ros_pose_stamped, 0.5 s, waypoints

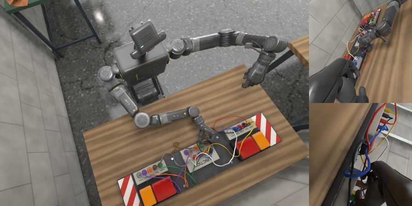R 651 157 884, 83 -47 -31, 50 86 4, 16, tips 17 25 107, 17 69 107, 7 43 72, -10 41 63, -21 39 57. L 419 473 1041, 0 0 -100, -70 71 0, 15, tips 17 -25 106, 17 -68 108, 6 -43 75, -10 -40 66, -21 -39 60. Base. Camera 555 -112 1781, -30 9 -95, 41 91 -4
right_pose: {position: {x: 0.6505, y: 0.1568, z: 0.8843}, orientation: {x: 0.222, y: 0.779, z: -0.136, w: 0.570}}
right_gripper: {position: 0.0161}
right_thumb: {thumb_x: 0.0172, thumb_y: 0.0247, thumb_z: 0.1073}
right_index: {index_x: 0.0170, index_y: 0.0689, index_z: 0.1073}
right_middle: {middle_x: 0.0066, middle_y: 0.0426, middle_z: 0.0724}
right_ring: {ring_x: -0.0098, ring_y: 0.0407, ring_z: 0.0625}
right_little: {little_x: -0.0215, little_y: 0.0393, little_z: 0.0570}
left_pose: {position: {x: 0.4194, y: 0.4732, z: 1.0411}, orientation: {x: 0.378, y: -0.926, z: 0.001, w: 0.002}}
left_gripper: {position: 0.0155}
left_thumb: {thumb_x: 0.0172, thumb_y: -0.0255, thumb_z: 0.1064}
left_index: {index_x: 0.0174, index_y: -0.0684, index_z: 0.1077}
left_middle: {middle_x: 0.0063, middle_y: -0.0435, middle_z: 0.0746}
left_ring: {ring_x: -0.0100, ring_y: -0.0400, ring_z: 0.0661}
left_little: {little_x: -0.0215, little_y: -0.0389, little_z: 0.0600}
base: {forward: 0.0000, left: 0.0000, turn_left: 0.000}

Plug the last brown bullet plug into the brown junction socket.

right_pose: {position: {x: 0.6436, y: 0.1603, z: 0.9009}, orientation: {x: 0.221, y: 0.782, z: -0.136, w: 0.567}}
right_gripper: {position: 0.0167}
right_thumb: {thumb_x: 0.0172, thumb_y: 0.0257, thumb_z: 0.1063}
right_index: {index_x: 0.0169, index_y: 0.0720, index_z: 0.1071}
right_middle: {middle_x: 0.0066, middle_y: 0.0433, middle_z: 0.0737}
right_ring: {ring_x: -0.0098, ring_y: 0.0407, ring_z: 0.0650}
right_little: {little_x: -0.0216, little_y: 0.0394, little_z: 0.0597}
left_pose: {position: {x: 0.4193, y: 0.4733, z: 1.0411}, orientation: {x: 0.378, y: -0.926, z: 0.000, w: 0.002}}
left_thumb: {thumb_x: 0.0172, thumb_y: -0.0263, thumb_z: 0.1060}
left_index: {index_x: 0.0171, index_y: -0.0685, index_z: 0.1078}
left_middle: {middle_x: 0.0062, middle_y: -0.0437, middle_z: 0.0743}
left_ring: {ring_x: -0.0102, ring_y: -0.0402, ring_z: 0.0666}
left_little: {little_x: -0.0210, little_y: -0.0383, little_z: 0.0596}
base: {forward: 0.0000, left: -0.0004, turn_left: 0.000}
